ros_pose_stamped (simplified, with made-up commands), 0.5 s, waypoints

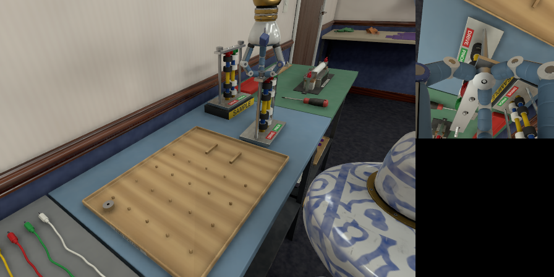R 458 -212 1007, 0 0 -100, 99 -12 0, 20, tips 0 -20 132, 16 7 131, -14 8 132. Base. Camera 184 442 1220, 50 -69 -52, -82 -57 -4
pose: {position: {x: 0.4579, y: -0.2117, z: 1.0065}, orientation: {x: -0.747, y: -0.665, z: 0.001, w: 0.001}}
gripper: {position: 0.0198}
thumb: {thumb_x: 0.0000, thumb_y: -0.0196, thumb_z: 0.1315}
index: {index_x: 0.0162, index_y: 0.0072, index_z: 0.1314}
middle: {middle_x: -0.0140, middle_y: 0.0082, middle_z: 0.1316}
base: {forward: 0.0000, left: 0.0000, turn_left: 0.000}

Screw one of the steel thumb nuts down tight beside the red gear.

pose: {position: {x: 0.4584, y: -0.2113, z: 1.0055}, orientation: {x: -0.983, y: -0.183, z: 0.000, w: 0.002}}
gripper: {position: 0.0048}
thumb: {thumb_x: 0.0000, thumb_y: -0.0147, thumb_z: 0.1287}
index: {index_x: 0.0065, index_y: 0.0037, index_z: 0.1263}
middle: {middle_x: -0.0062, middle_y: 0.0050, middle_z: 0.1274}
base: {forward: -0.0001, left: -0.0001, turn_left: 0.000}
